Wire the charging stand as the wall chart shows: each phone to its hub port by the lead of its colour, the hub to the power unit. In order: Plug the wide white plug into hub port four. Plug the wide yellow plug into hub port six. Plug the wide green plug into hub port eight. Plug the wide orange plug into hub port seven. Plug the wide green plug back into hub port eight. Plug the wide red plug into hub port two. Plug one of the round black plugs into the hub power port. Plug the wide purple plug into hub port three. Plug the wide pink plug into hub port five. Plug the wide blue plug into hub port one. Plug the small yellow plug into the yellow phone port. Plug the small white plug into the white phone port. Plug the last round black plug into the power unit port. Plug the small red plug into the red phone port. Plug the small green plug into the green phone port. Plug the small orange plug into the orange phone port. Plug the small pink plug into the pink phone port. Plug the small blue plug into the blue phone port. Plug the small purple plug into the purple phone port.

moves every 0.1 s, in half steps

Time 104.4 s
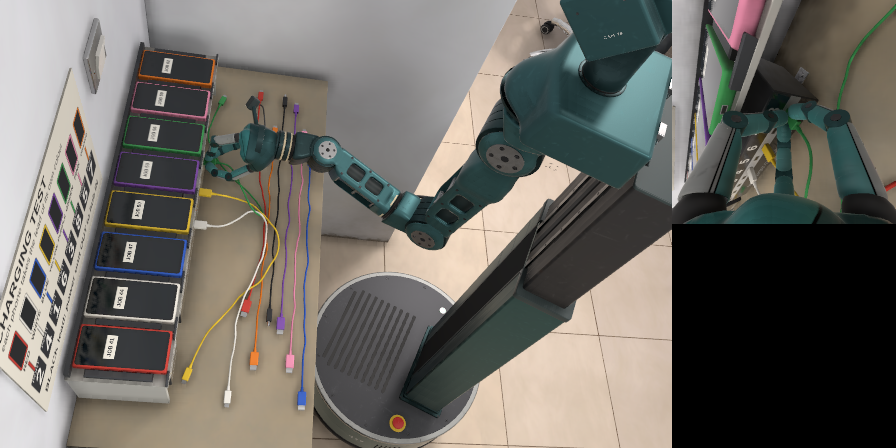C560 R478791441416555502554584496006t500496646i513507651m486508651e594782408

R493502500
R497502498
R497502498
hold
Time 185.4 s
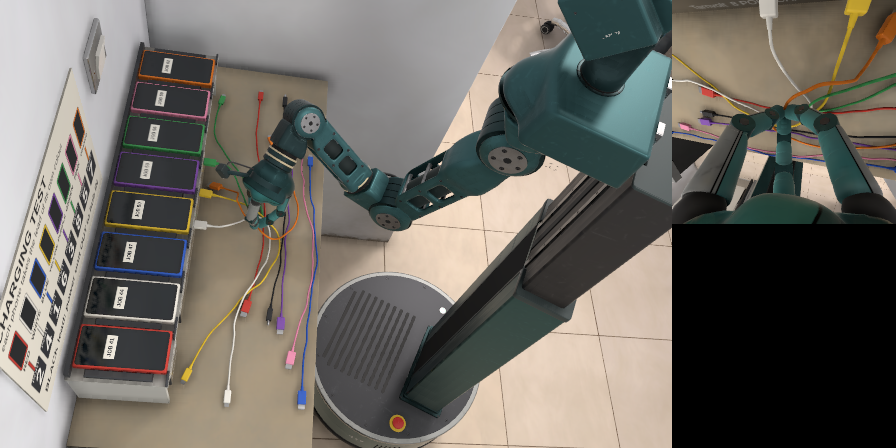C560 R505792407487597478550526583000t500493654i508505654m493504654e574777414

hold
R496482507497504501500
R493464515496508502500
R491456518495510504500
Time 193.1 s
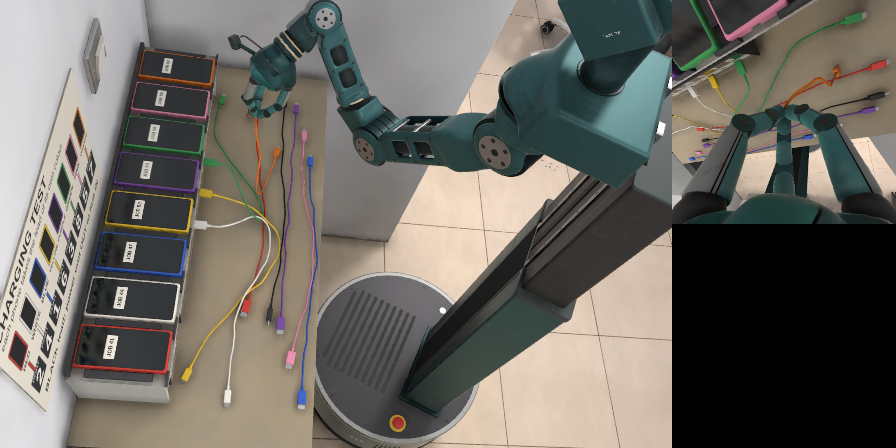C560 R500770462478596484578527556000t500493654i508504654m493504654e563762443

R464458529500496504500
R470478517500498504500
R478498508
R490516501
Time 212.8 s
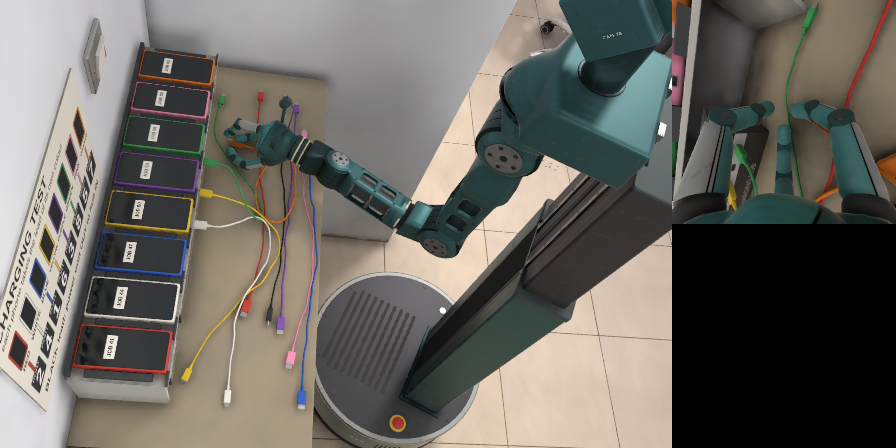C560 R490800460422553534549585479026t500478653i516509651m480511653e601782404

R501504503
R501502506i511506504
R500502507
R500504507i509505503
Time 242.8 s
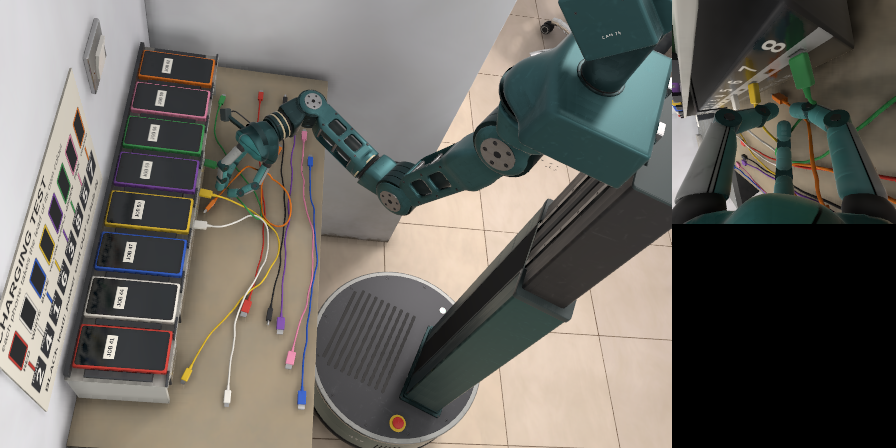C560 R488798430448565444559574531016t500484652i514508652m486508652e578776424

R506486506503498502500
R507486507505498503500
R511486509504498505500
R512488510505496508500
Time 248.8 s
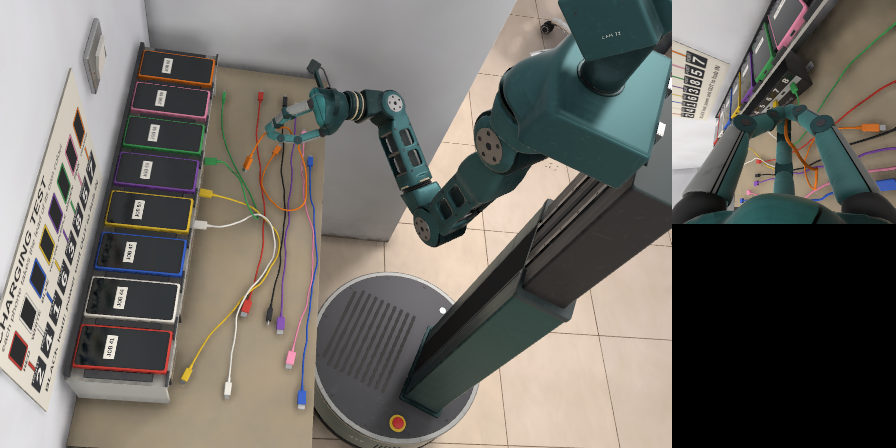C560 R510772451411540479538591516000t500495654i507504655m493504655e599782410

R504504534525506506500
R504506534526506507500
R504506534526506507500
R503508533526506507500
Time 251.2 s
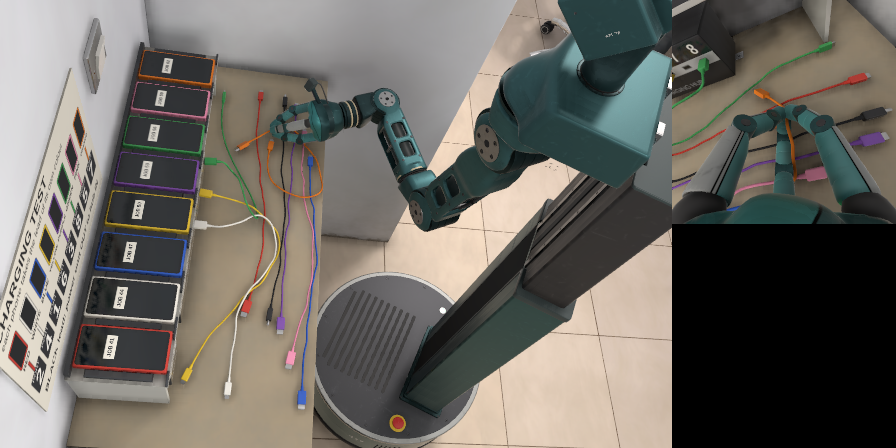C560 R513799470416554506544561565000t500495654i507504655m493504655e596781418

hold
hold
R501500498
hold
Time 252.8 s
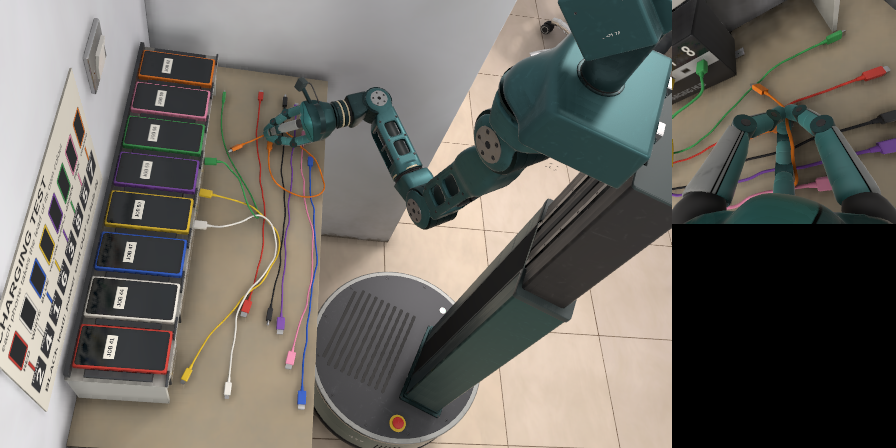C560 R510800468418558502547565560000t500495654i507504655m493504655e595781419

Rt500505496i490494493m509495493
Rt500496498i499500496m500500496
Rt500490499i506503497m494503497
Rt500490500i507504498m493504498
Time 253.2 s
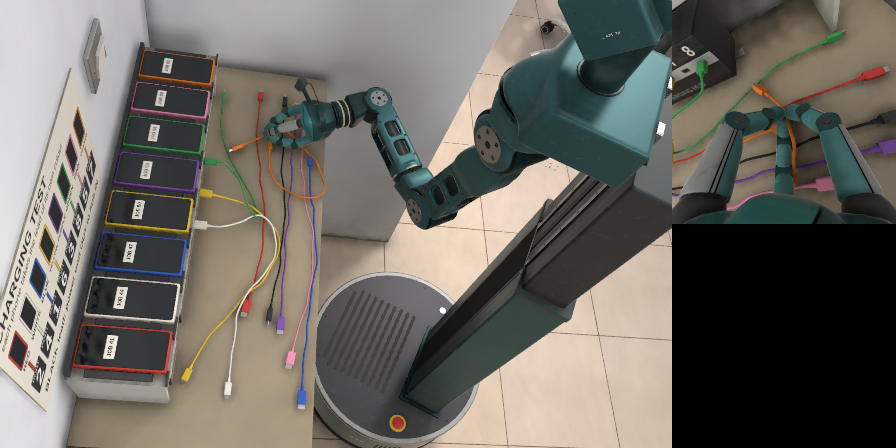C560 R510800468418558502547565560006t500489652i510506653m490506652e595781419

Ri507504498m494504499
Ri504502499m496502500
Ri501501500m499501501
hold
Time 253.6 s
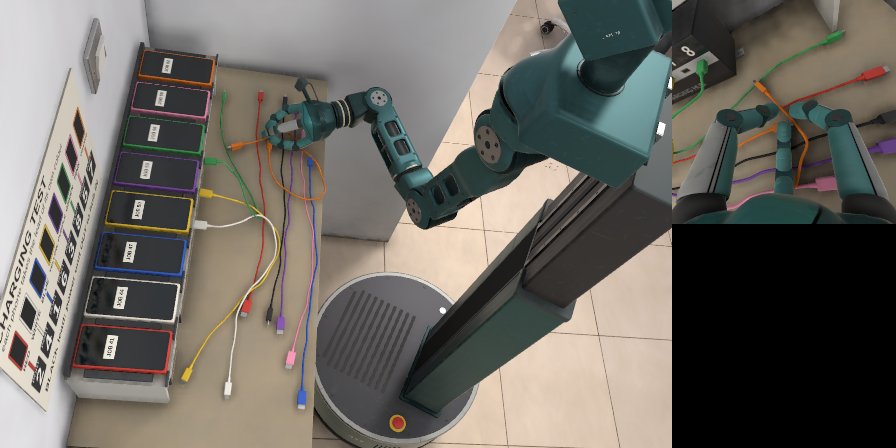C560 R510800468418558502547565560016t500484653i514508652m485508652e595781419

R499498502491502499500
R496494502483504496500
R494494501477504495500
R493494500475502494500
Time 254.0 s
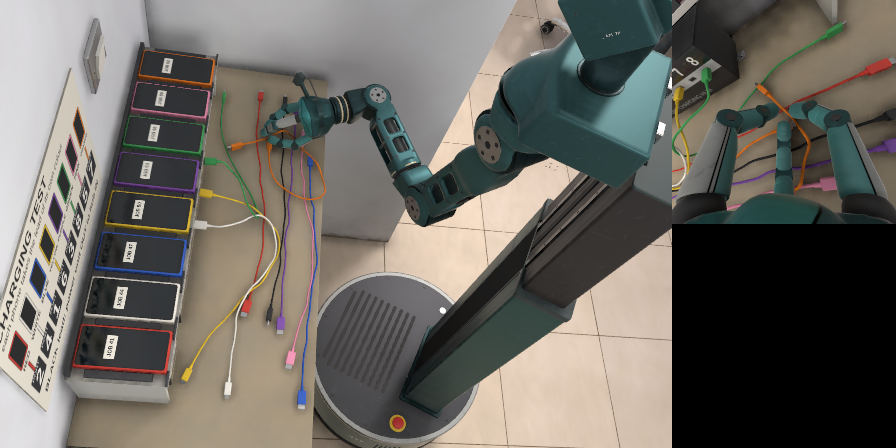C560 R509799469420560496550570550016t500484653i514508652m486508653e594780420

R493494500474502493500m501500500
R491494499474502493500
R487494499478500493500
R483496496483496494500
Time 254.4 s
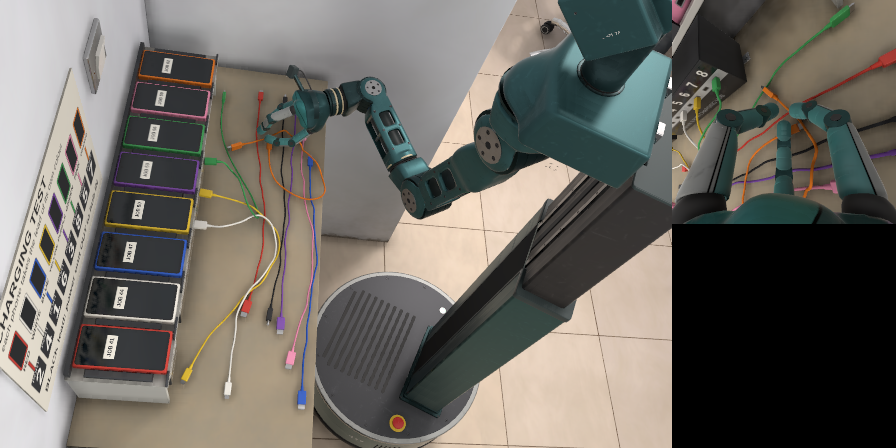C560 R507798468423562485554575538016t500484653i514508652m486508653e592779424

R483496496485494493500
R483496496485494493500
R482496495485496493500
R482496495487494494500
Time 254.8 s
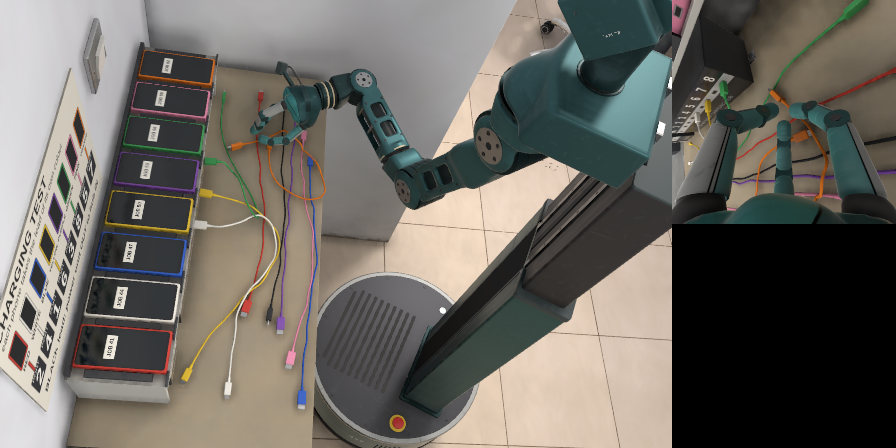C560 R503798467427564475557576532016t500484653i514508652m486508653e588777429

R479500496489486495500
R479506496491478496500
R476508496492474495500
R479508496493476496500
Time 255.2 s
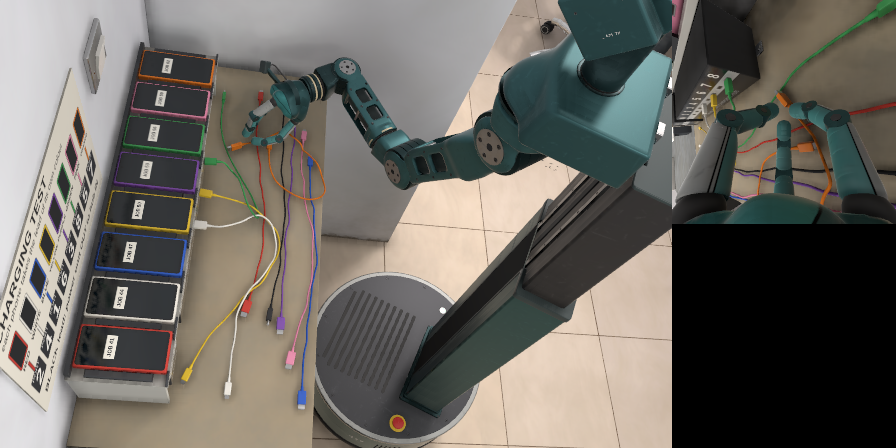C560 R499799465435564460554577535016t500484653i514508652m486508653e582773437

R488504497495486497500
hold
hold
hold
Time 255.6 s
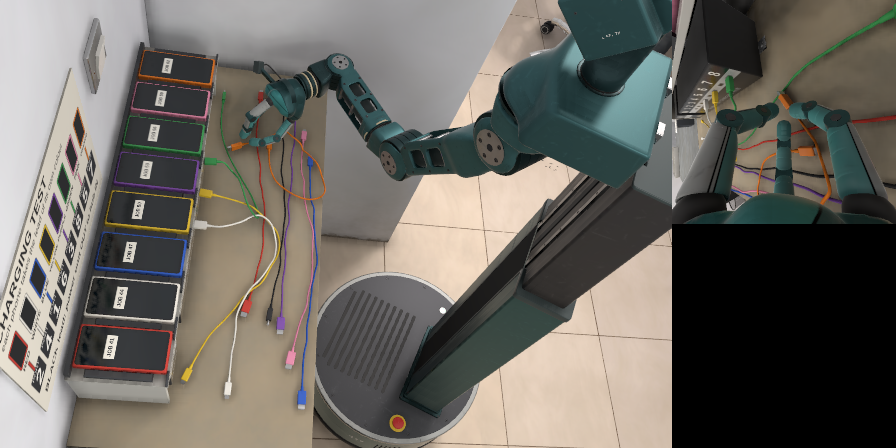C560 R498799465437564456553577536016t500484653i514508652m486508653e579770441

hold
hold
R495500490500504504500t500498500i502501501m498501500
R491498480497508508500
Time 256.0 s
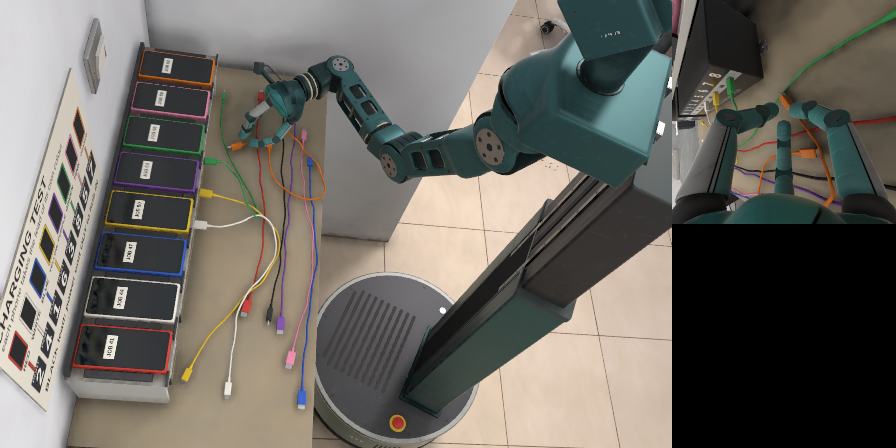C560 R497799464435563457552578535017t500483653i515508652m486508653e579771440

R490498475495508508500
R491498477495508508500i501500500
R490498479496510509500
R490500479496510509500
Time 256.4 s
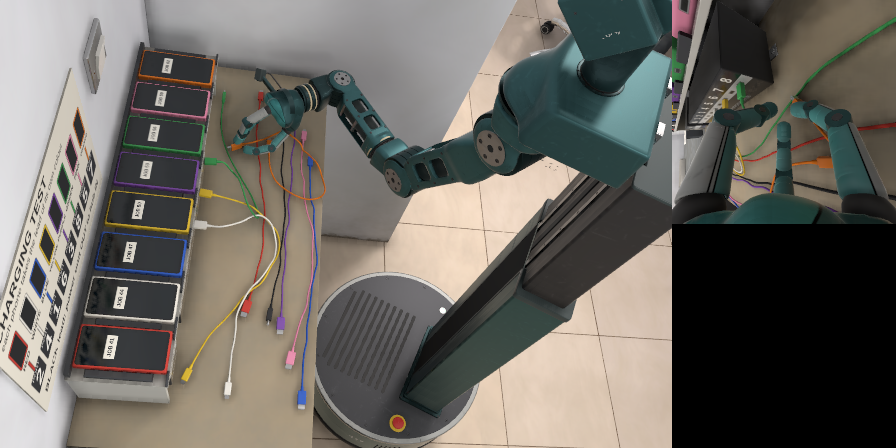C560 R495798459428557460550582528019t500482653i516509653m485509653e582774434

R494504484
R495508492
R497510498
R496508502
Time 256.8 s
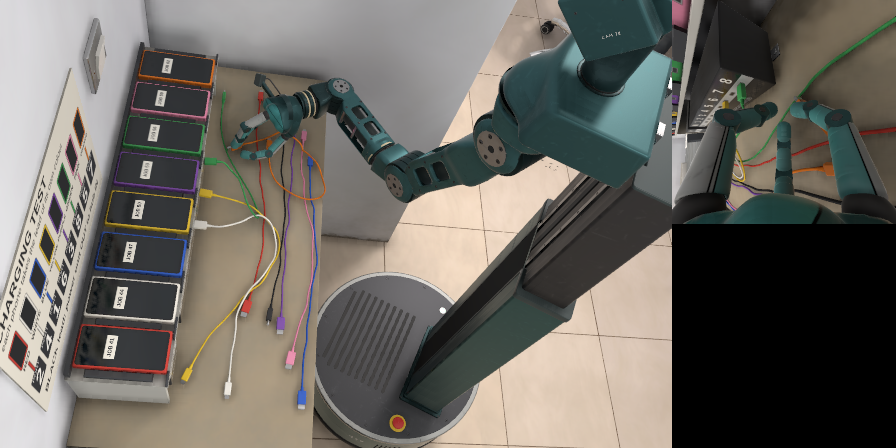C560 R494800457427556461548583527019t500482653i515509652m484509653e583775431

R497504505
R496502509
R495504511
R496504514i503502501
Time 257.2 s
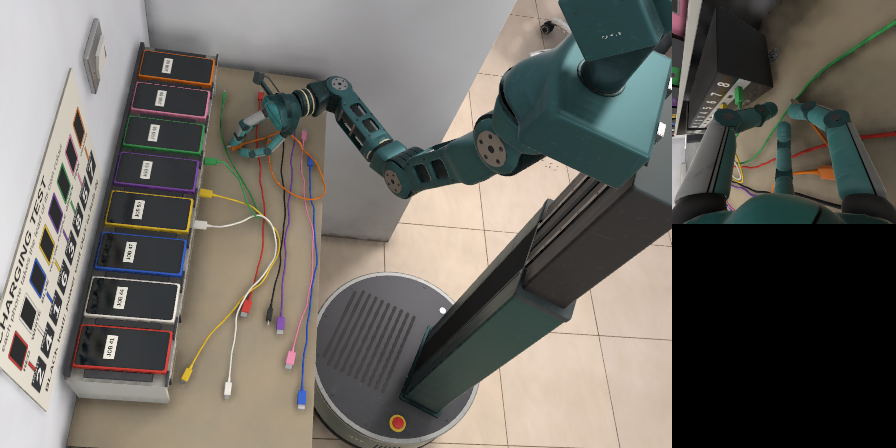C560 R493800459427556460548583527017t500482653i513507651m484509653e582774433

R496506514
R497508512i505503502
R496510509
R497510508i507504503
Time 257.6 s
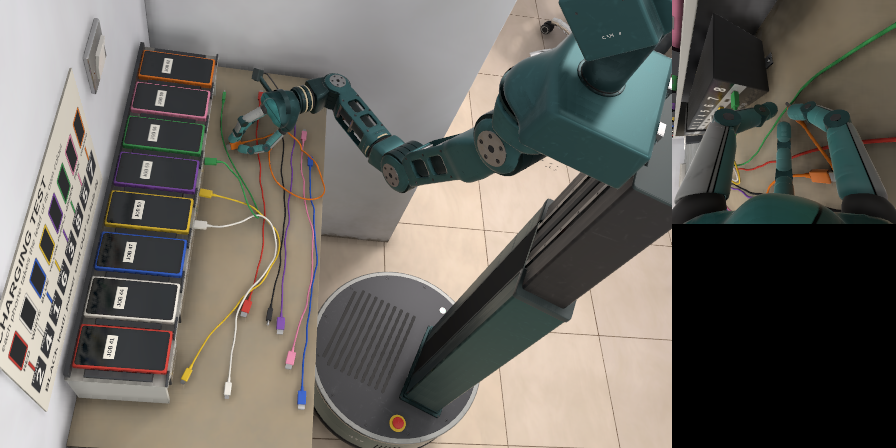C560 R492801462426555461548583527017t500482653i512507651m484509653e580773436

R500510504
R502510501i507504504
Ri500500501
Ri498499499
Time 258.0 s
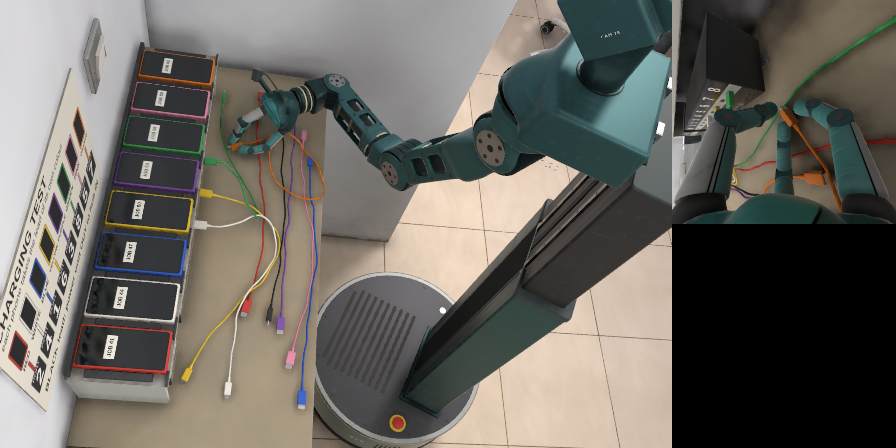C560 R492802462427556460549583527022t500482653i519511654m484509653e580772436

Ri497498498
hold
hold
R500494500499504497500
R500486500500508496500
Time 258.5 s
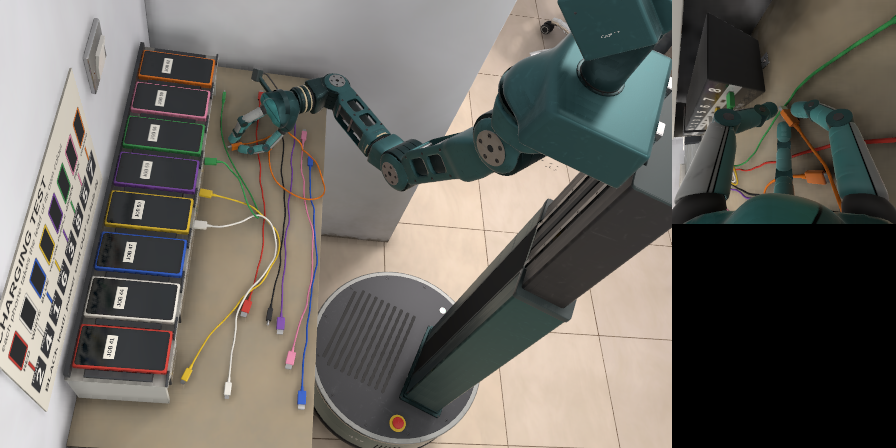C560 R492802463427556461550583527020t500482653i516509652m484509653e580773436

R499484502
R497484508
R497492512
R496500514
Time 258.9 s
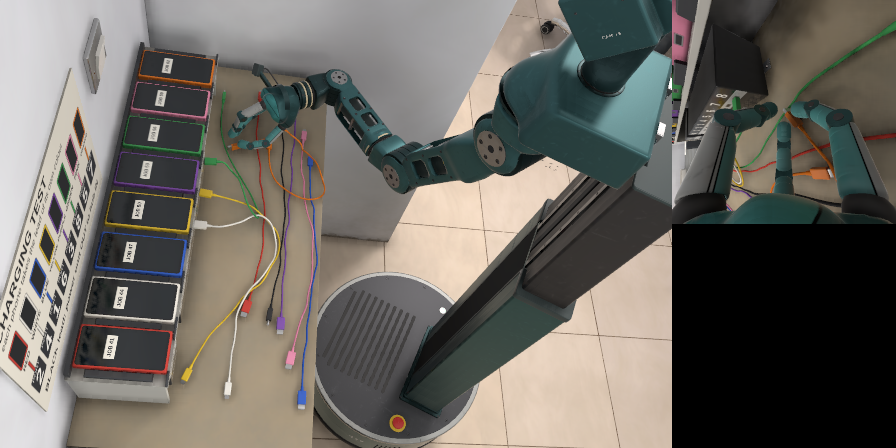C560 R492799464427557463551582526020t500482653i516509652m484509653e580773436

R496506509
R498508503
R500506496
R503504492
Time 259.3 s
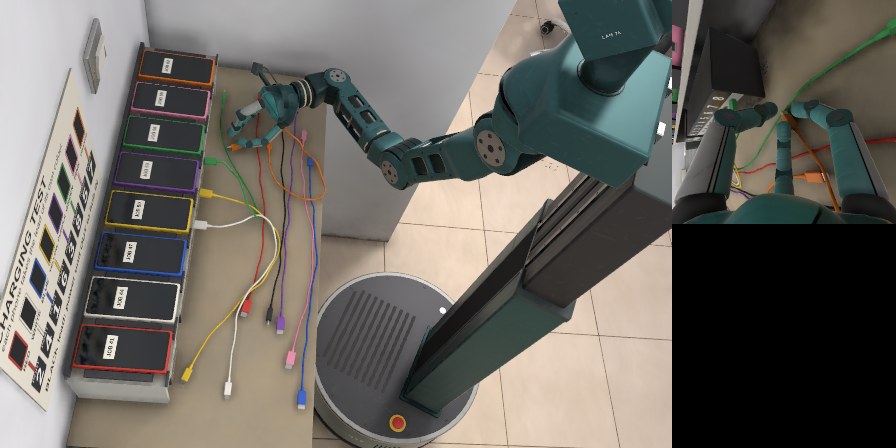C560 R491800465427557463551582526019t500482653i516509652m486508652e580772437

R504506491
R504508491m498501501
R504510491m496502501
R503510492
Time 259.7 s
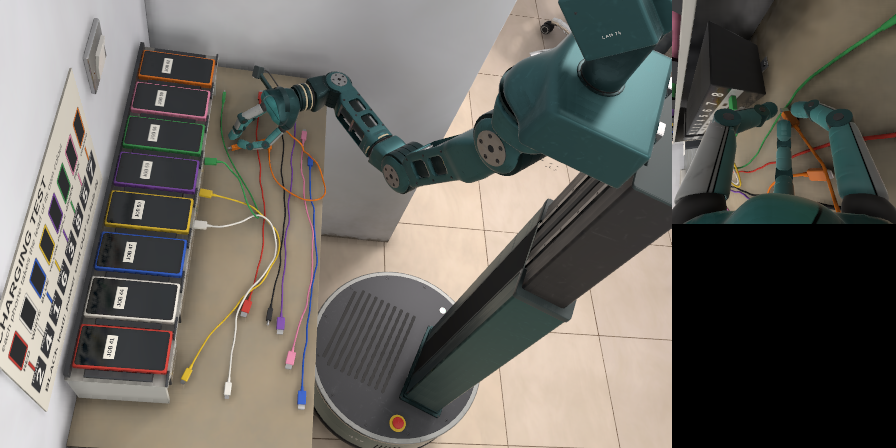C560 R492801463426557463551582526016t500482653i516509652m489506650e581773435

R504512493m493504503
R503514495m491505504
R502518497m489506505
R502520497m488507506
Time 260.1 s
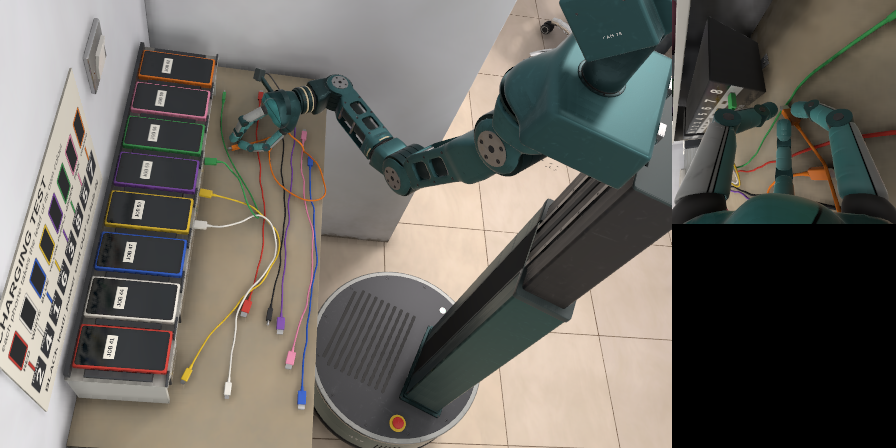C560 R493801462426556463550583526015t500482653i516509652m491505648e581774434

R502522497m485508507
R501524498m483510508
R500526500m481511509
R500528500m479512509
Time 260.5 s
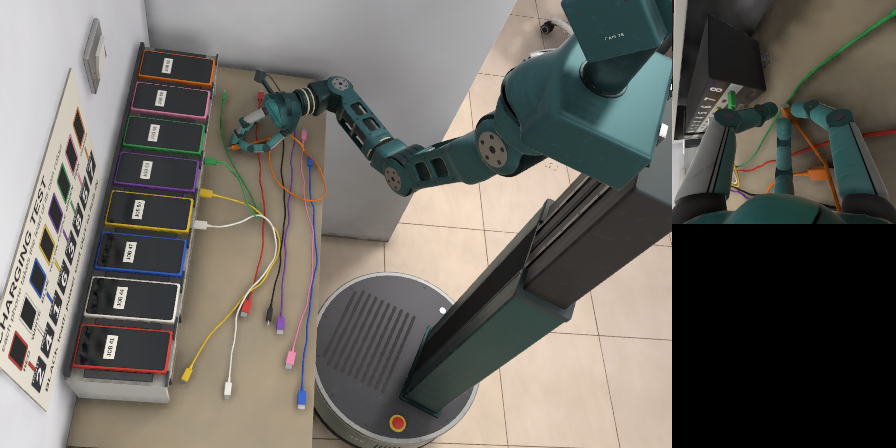C560 R493802462426556463549583526013t500482653i516509652m493504648e581774434

Rm477513510
Rm474515510
Rm472516511
Rm470517511
Rm469518511
R500530500m467519511
Rm465520511
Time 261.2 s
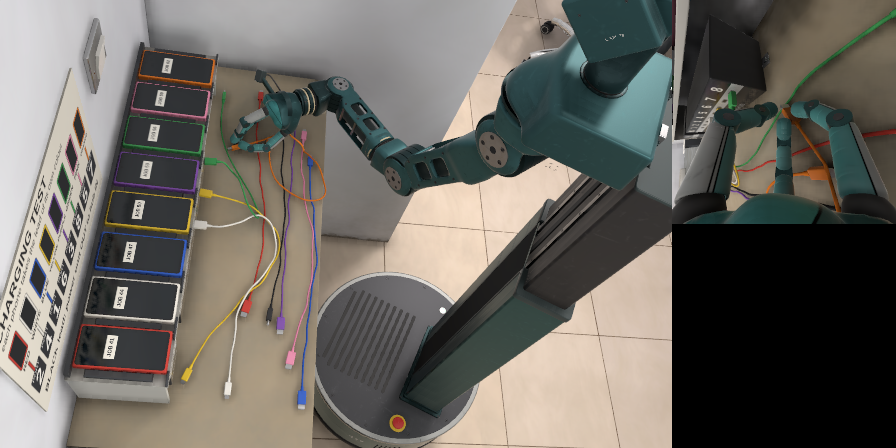C560 R493801462425555463549583526014t500482653i516509652m492504648e581774434

R498526499m463521511
R498522499m462522510
R498520499m461523510
R497520501m463522508
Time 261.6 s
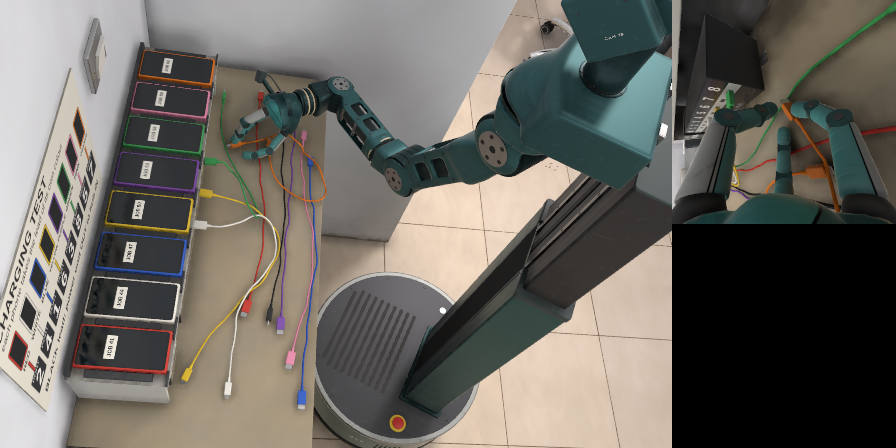C560 R493802462426556463550583525029t500482653i516509652m473516657e581774434

R496506502m489506502
R498506499m494504501
R499506497m497501501
R498504499m499500500
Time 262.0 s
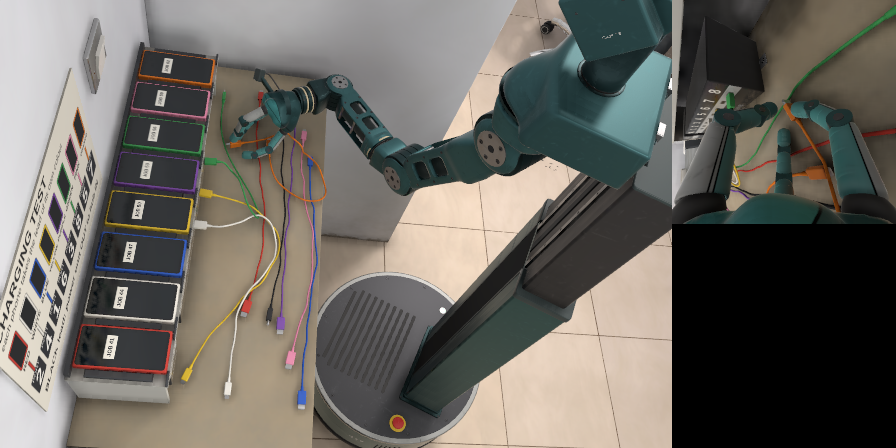C560 R493802462427557463551582525030t500482653i516509652m472516657e581774434

Rm502499500
Rm504497499
Rm507496498
Rm507496498
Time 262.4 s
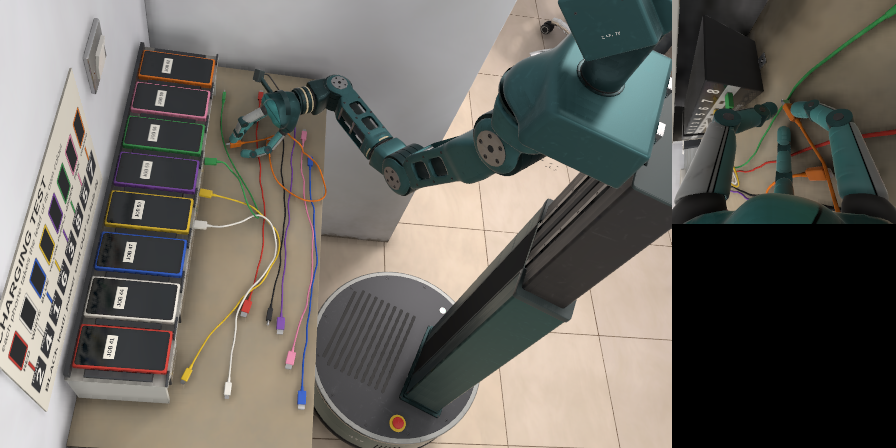C560 R493802462427557463551582525026t500482653i516509652m477513655e581774434

Rm507496497
Rm506497498
hold
hold
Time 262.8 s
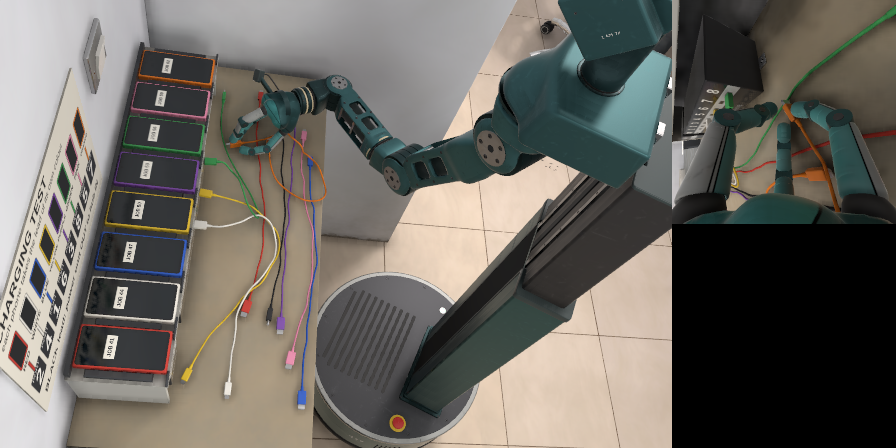C560 R493802462427557463551582526021t500482653i516509652m483510653e581774434

R499498502t500501500i499500500m502499499
R498494506t500506497i493496497m508496496
R497488508t500503500i498499500m503498500
R497486508500502500500t500503498i496498498m504497498
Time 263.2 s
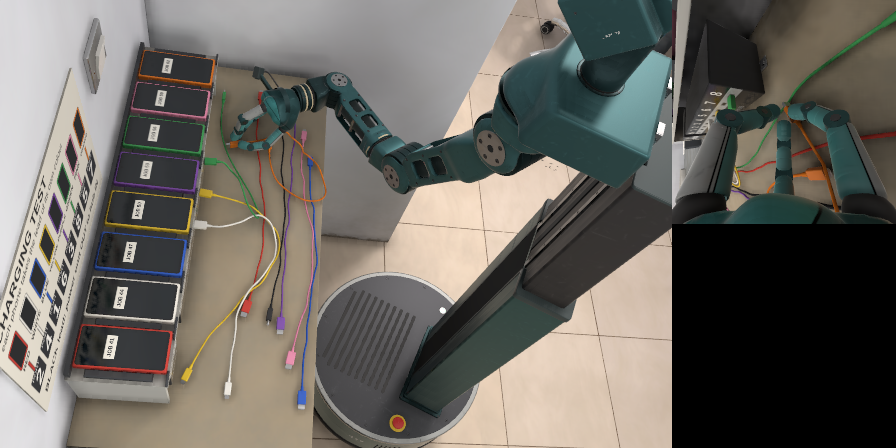C560 R492800464427557463551582526012t500486652i513507651m488507651e581773435

R497488505500510500500t500508497i490494495m510494495
R497494505500518500500t500501500i499499500m501499500
R496498507t500504499i495497498m505497498
R496500509t500495503i505503504m494503504
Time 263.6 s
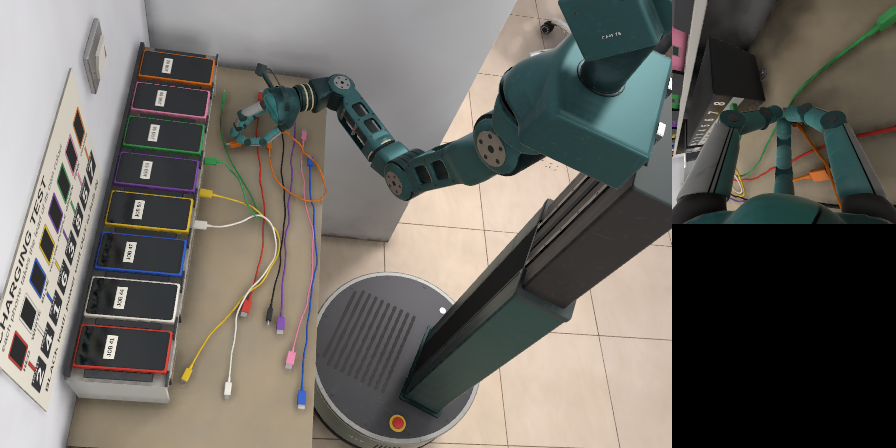C560 R491799465424557470553582521003t500490650i508505650m492504650e582775432

R496504509
R498508506
R500508500
R501506498t500499500
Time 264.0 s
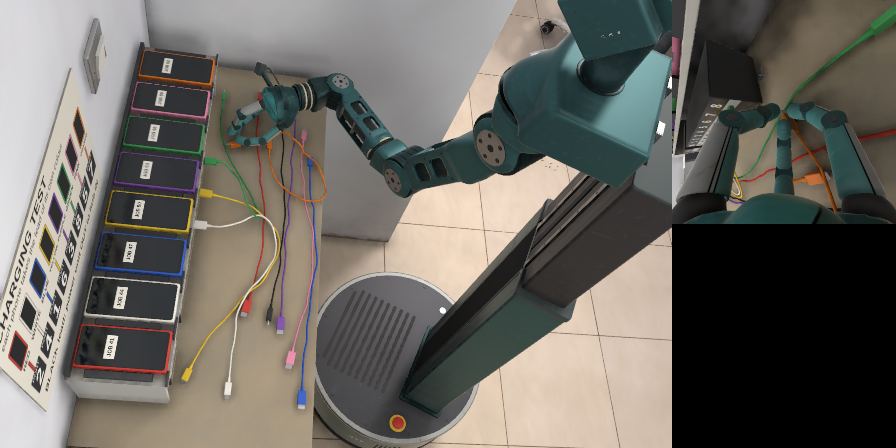C560 R491800466424557469553582521012t500485653i512507653m489507652e582774433

R502506494
R502504494m497502501
R503504492
R504504491m495503501
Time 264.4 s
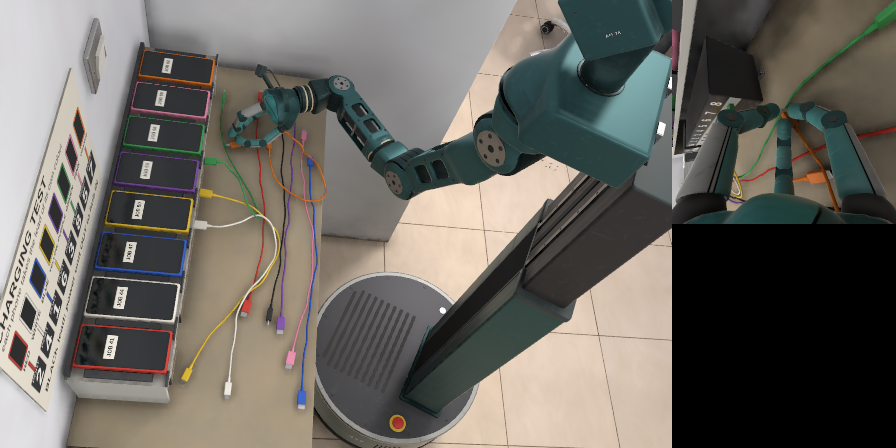C560 R492800465424557470553582521011t500485652i512507653m490506651e582775432

R505504489m495503502
R505504489m494503502
R504504491
R502504494m495503503
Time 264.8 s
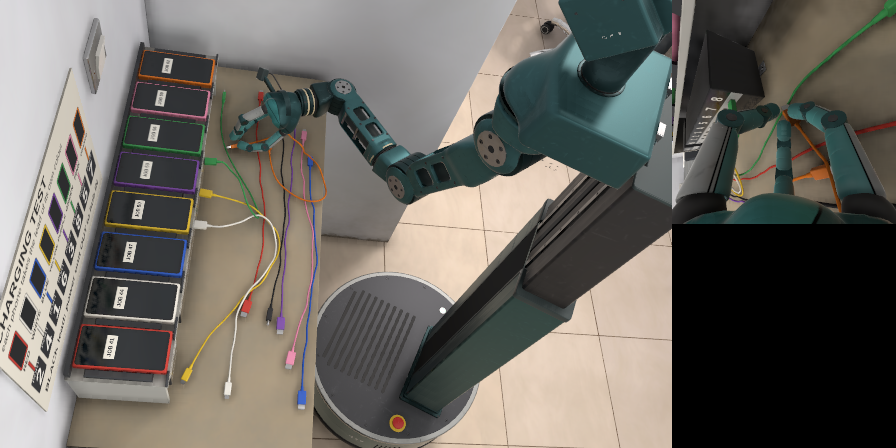C560 R492801463424557469553582521014t500485652i512507653m487508652e583776431

R500504496
Rm499501501
R500500500m502499499
Rm503498499
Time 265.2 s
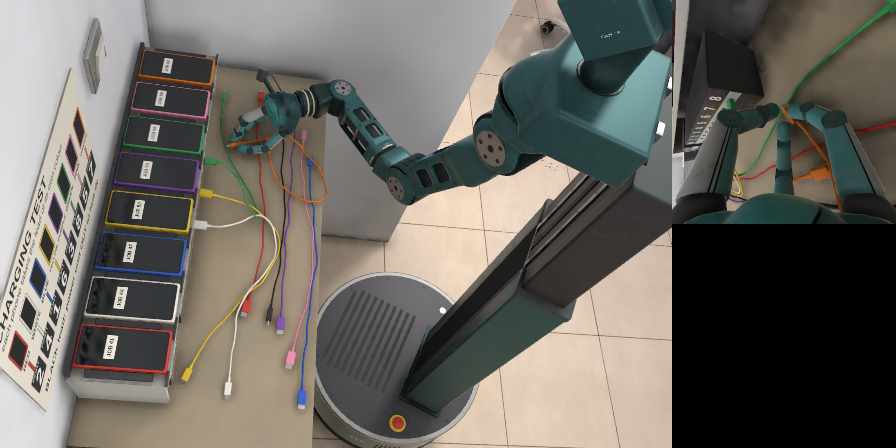C560 R492801463424557469553582521015t500485652i512507653m485509653e584776430

hold
hold
hold
hold
